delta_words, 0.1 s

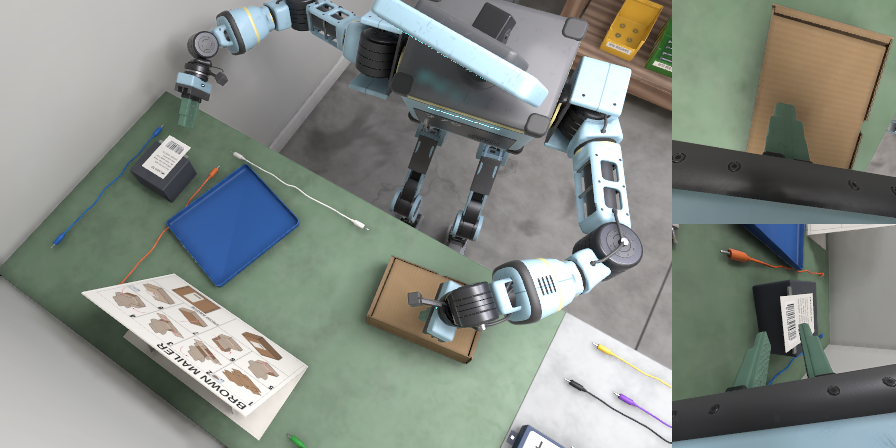R -457 1130 812, -26 48 -84, -15 -88 -45, 32. L 143 1103 269, -31 94 13, 40 0 92, 0. Base. Camera 1232, -4 91 41, 100 5 0

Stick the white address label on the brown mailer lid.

R left 13 down 15 near 24 cw 1 L right 0 open 1 B500500500
